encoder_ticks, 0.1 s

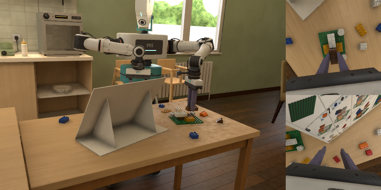R joints 100 51 -101 114 -86 84 93, 413 -211 119, 0 0 -100, -50 -87 0, 62. L joints 97 14 -110 73 -77 75 -47, 533 69 75, 0 0 -100, -97 23 0, 30. Torso joints 271. Base. Camera 1562 -798 482, -85 46 -26, 46 88 4
3183,2623,894,3350,1070,3002,3103,62,3156,2206,795,2875,1168,2902,1510,30,271,0,0,2048

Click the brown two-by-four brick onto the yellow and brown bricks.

3183,2623,894,3350,1070,3002,3103,62,3153,2207,793,2875,1165,2899,1510,0,271,0,0,2048
